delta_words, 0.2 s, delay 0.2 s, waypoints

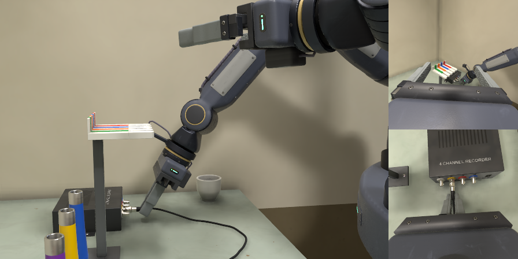R -103 274 817, -51 86 -8, -16 0 99, 8. L 36 -50 535, -70 7 71, 71 -4 70, 110. Camera 302, 0 13 99, 100 0 0

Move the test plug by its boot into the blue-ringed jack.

R right 8 tipaway 0 close 8 L right 0 tipaway 0
